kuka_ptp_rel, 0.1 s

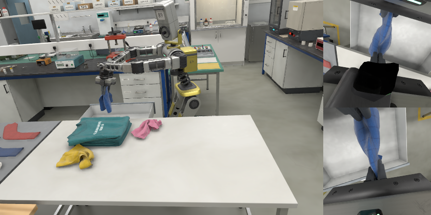R joints 91 10 -100 62 85 -71 -21, 591 -38 932, 25 4 -97, 93 -27 23, 5. L joints 91 12 -94 55 87 -76 -62, 614 64 964, 22 -7 -97, -93 27 -23, 3. Torso joints 417. Base. Camera 445 1763 1571, -14 -90 -42, -98 19 -8

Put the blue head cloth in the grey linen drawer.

R: PTP_REL {A1 -0.36, A2 -1.22, A3 -2.51, A4 -2.44, A5 0.77, A6 2.55, A7 -0.33}
R: GRIP(1.8)
L: PTP_REL {A1 -1.41, A2 -1.32, A3 -0.26, A4 -2.75, A5 -0.67, A6 2.01, A7 -1.36}
L: GRIP(0.0)
SET_torso({t1 -0.8})
